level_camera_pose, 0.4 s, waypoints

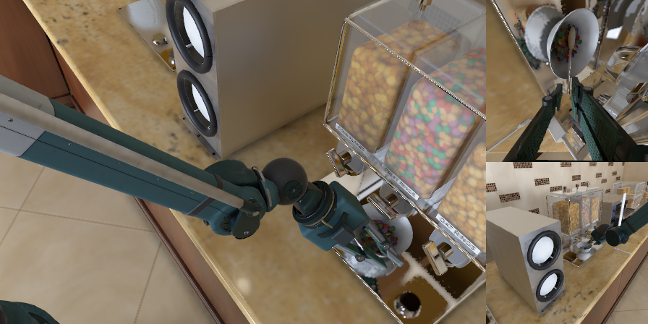R 287 856 426, 72 68 -13, 68 -65 34, 21. Camera 954, 0 79 62, 100 0 0
R572714356572568487568435534021

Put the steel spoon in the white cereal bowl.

R564707351571569487569436533037
